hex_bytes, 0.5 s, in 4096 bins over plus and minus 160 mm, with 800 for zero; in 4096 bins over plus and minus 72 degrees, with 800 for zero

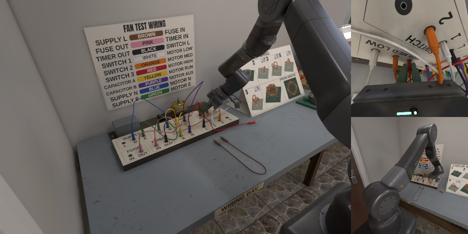R 92 457 847, -67 71 20, -28 -1 -96, 11. Base. Camera 1335, -4 49 87, 100 9 0

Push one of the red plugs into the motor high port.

7EB7FC7D88027F57FCFF5800800800
